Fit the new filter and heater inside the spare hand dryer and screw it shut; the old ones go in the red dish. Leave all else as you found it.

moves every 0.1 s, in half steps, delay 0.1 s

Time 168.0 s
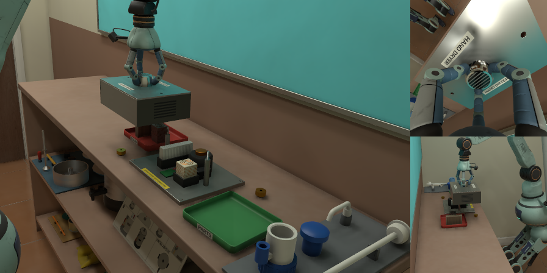C522 R458574529500600501561500579043t500472645i526515646m474515646e411490459

R577496421
R578496422
R578496422
R578498422
R575500425
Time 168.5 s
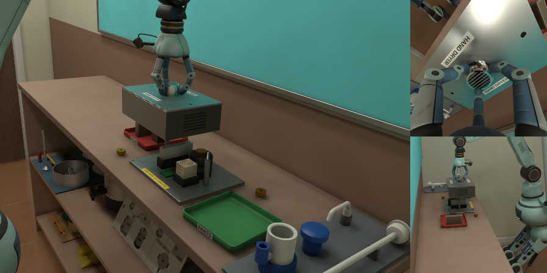C522 R480574507499600501561500579043t500472645i526515646m474515646e415489452

R556510445
R532520466i468484482
R512516487
hold
hold
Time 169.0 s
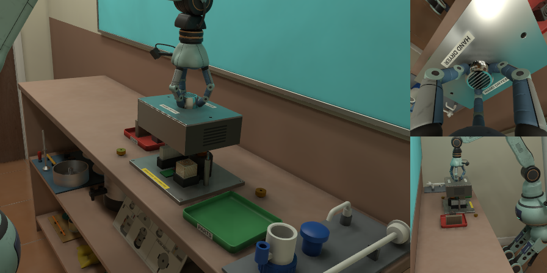C522 R490578497500600500561500579043t500472645i526515646m474515646e420490450

R500496500
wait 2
R497502500501500499500
R496510498
R499526499501500499500
R500544500
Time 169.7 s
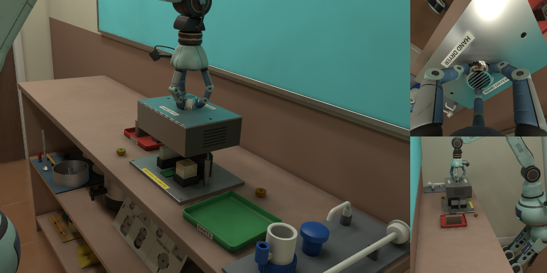C522 R490579497500600501561499579043t500472645i526515646m474515646e420490450

R500554500
R500554500t500522490i468483481m533483481
R500548500
R500542500
R500528500
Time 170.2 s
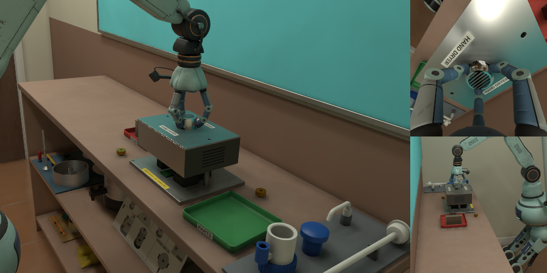C522 R490593497500600501561499579043t500472645i526515646m474515646e424493452

R499516499
R499504499
hold
hold
R500496500
R500496500500502500500
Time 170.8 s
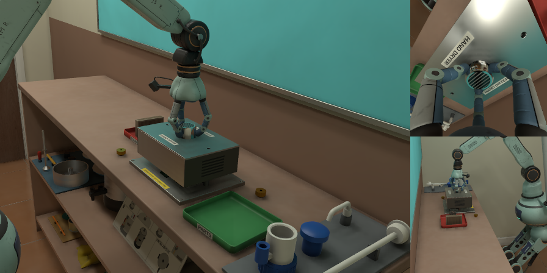C522 R490598496501600501561499579043t500472645i526515646m474515646e425494453

R500498500
R500500500
R500504500
R500510500
R500514500
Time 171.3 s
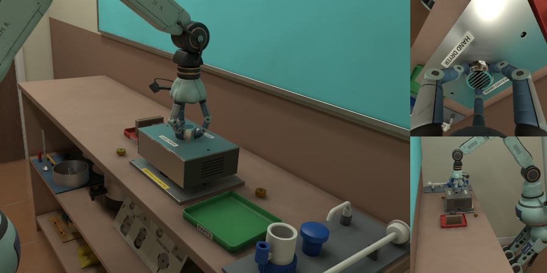C522 R490600497501600501562499579043t500472645i526515646m474515646e426494453

R500514500
R499514501
R497512500
R499508499
R500504500
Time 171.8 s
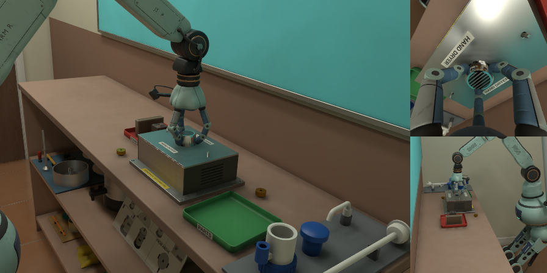C522 R490604497501600501562499579043t500472645i526515646m474515646e427496455

R500500500
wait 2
R500502500t500511496i482491493m518490493
Rt500500499i499500500m501500500
Rt500498500i502501500m498501500
Rt500496500i503502500m497502500
Rt500494501i505503500m495503500
Rt500493501i505503500m495503500
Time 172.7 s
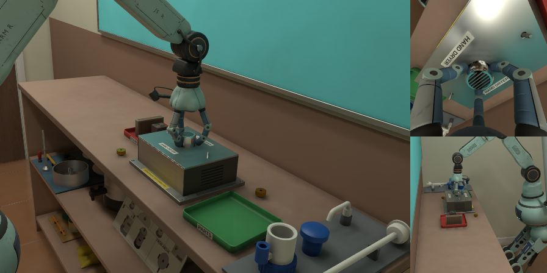C522 R490605497501600501562499579048t500469645i528516646m472517646e428496455

Rt500496501i503502500m497502500
hold
R500486500
R500462500
R490442504500498500500
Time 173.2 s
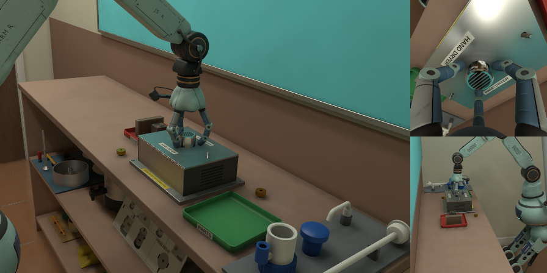C522 R490604497501600501562499579059t500463647i533519646m467519647e427496455

R472434511500496500500
R450446525500494500500t500505500i491495500m509495500
R427472538500492500500
R412494546499492501500t500505500i496498500m504497500
R408500547499492501500t500505500i497498500m503498500
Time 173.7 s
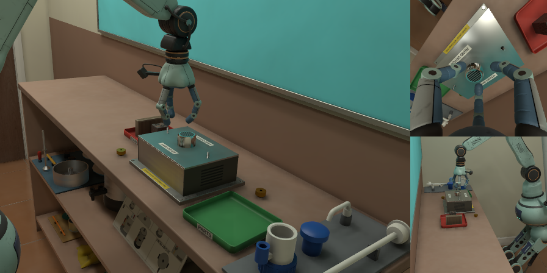C522 R480591502501600501558498581048t500467647i527516646m473516647e418490452

R408500547500492500500t500501500i499500500m501499500
R406500548501494501500t500506498i490494497m510494497
R409508548500492503500t500501500i499500500m501499500
R412522546500492503500t500509497i490494496m510494496
R424542541500492503500t500500501i504502501m496502501
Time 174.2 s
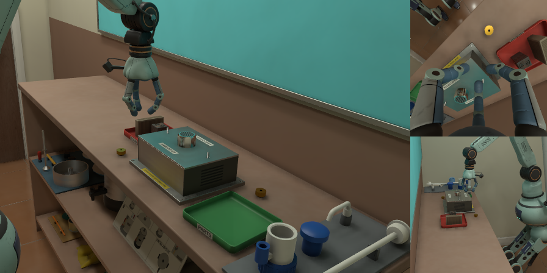C522 R455591515501600500552499585034t500473646i520512645m480512645e409486453

R439566533500490503500
R459586523501490501500
R479596513501492501500
R493586504500494500500
R499568501500494500500
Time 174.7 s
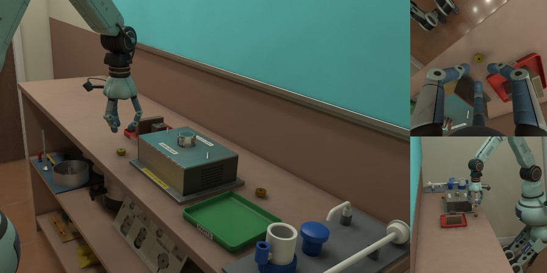C522 R440610522500600500545500589038t500473646i524514646m476513646e410491463

R500542500
R500518500
hold
hold
hold
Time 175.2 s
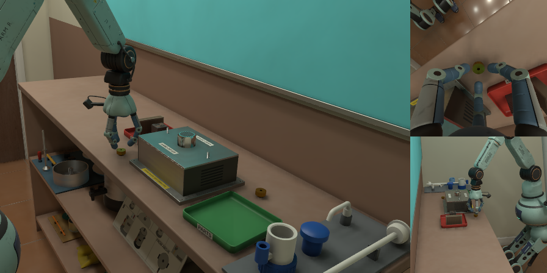C522 R440620522500600500542500591039t500473646i524514646m476514646e413495468

R503514500
R503530500
R501534499
R500530500t500505500i496498500m505498500
R500518500i491495500m509495500
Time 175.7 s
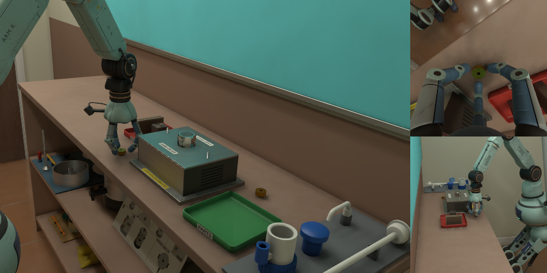C522 R440626522500600500542500591039t500473646i524514646m476514646e414497470

Rt500505500
Rt500505500i497498500m504498500
Rt500505500i497498500m502499500
Rt500503499i496498498m504498498
Rt500507496i488493494m512493494
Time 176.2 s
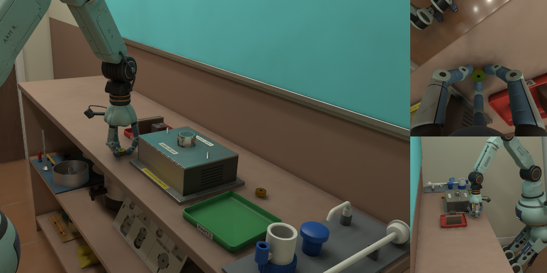C522 R440627522500600500542500591024t500480647i517510647m483510647e415498471

Rt500513493i481489489m520488488
R500498500500498500500t500514493i481489489m520489488
R500484500500492500500
R500466500500480500500m519490489
R499442499500454500500
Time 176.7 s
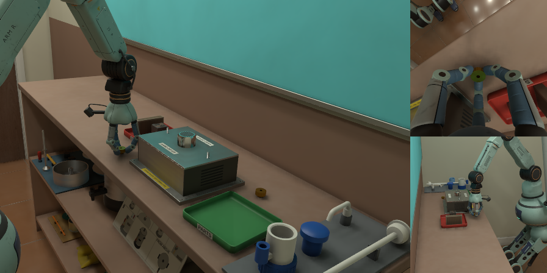C522 R440625523500600500538500592021t500481646i516509646m485508646e415498471

R499420499500428500500
R501404499500408500500
R504400499499398499500
R516408497499392499500
R530420495499392499500
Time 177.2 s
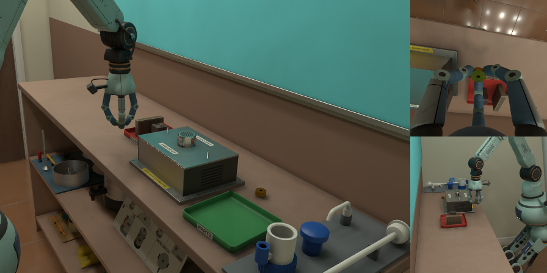C522 R441602522500600500463500593021t500481646i516509646m485509646e409489460

R549438492499392499500
R564454488497390500500
R582474486497390500500
R594490486500394500500
R600498483500396500500
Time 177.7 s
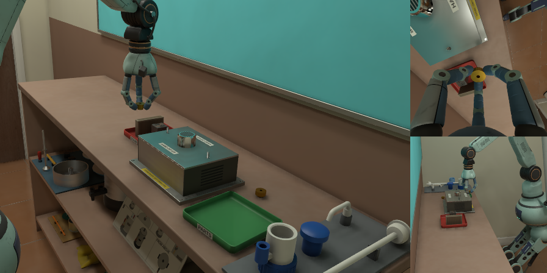C522 R458589519499600500402499519021t500481646i516509646m485509646e410488456

R595502483499400499500
R566514490500418497500
R533524495500440497500
R511518498500468497500
R503508500
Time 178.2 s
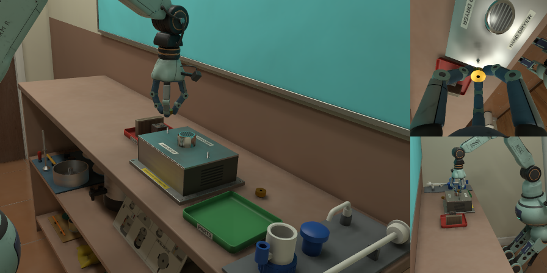C522 R475593516499600500415499448021t500481646i516509646m485509646e420494459

hold
R500500500500500500500
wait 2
R499512501
R497524500
R497530500
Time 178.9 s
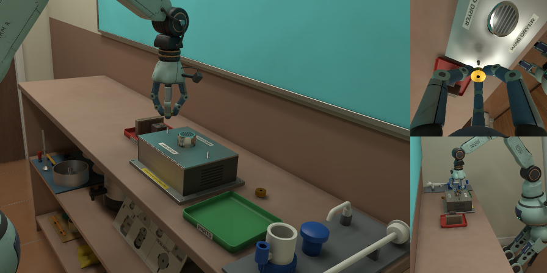C522 R476594516500600500415500447021t500481646i516509646m485509646e420494460

R500528500
R500524500
R500520500
R500518500
R500518500
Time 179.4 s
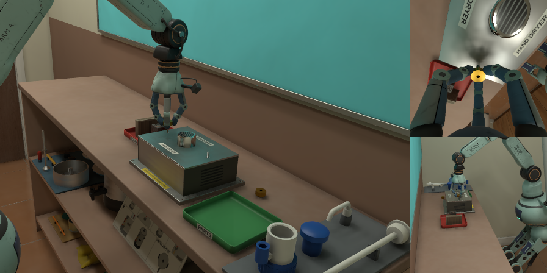C522 R475601516500600500415500447021t500481646i516509646m485509646e422496461

R500516500
R500514500
R500508500
hold
hold
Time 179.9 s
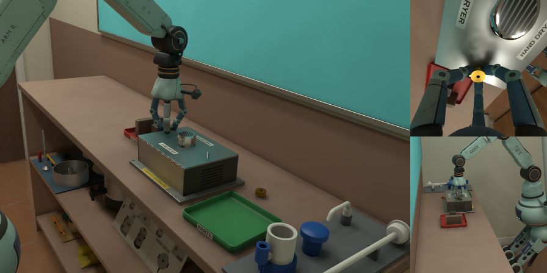C522 R475604516500600500415500447020t500481646i516509646m485509646e423497462

R500502500500548500500t500515492i479490488m520490488
R500502500500598500500t500516492i478489487m522489487
R500502500501618501500i477489486
R500502500501612501500t500512494i482491490m517491490
R500502500500572500500t500504498i494497497m506497497
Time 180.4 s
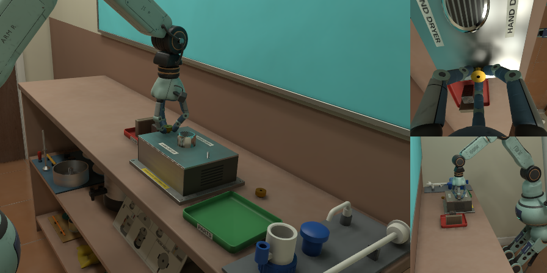C522 R475605516500600500401500511020t500481645i516509645m485509646e423497462

Rt500499500i501500500m499500500
Rt500497500i503502500m497501500
Rt500495500i504503500m496502500
R499502499500500500500t500494500i506504500m494504500
Rt500496501i505503501
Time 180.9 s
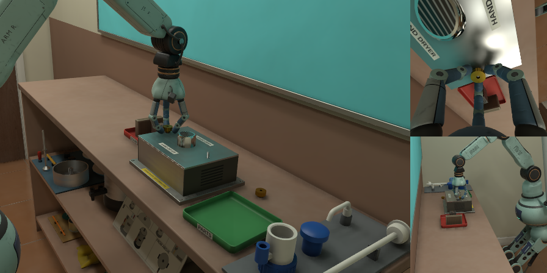C522 R475605516500600500405500532029t500477646i519511646m482511646e423497463

Ri503502501m496502501
R499498501
R488496505
R477494507
R471494494
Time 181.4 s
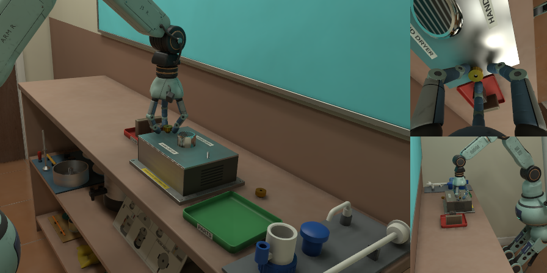C522 R474604517500600500405500532038t500472647i523513647m477513647e422497462

R469498480
R464500487t500507498
R464500505t500508498
R476500527t500509497
R491500541t500509497
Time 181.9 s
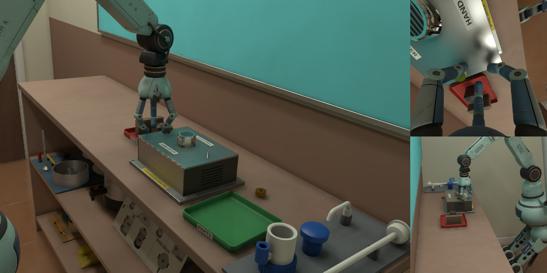C522 R466604515500600500405500533039t500471647i523513647m477513647e418493460

R514500546
R532502536
R537502515t500497502
R534502494t500494503
R520500474t500493503
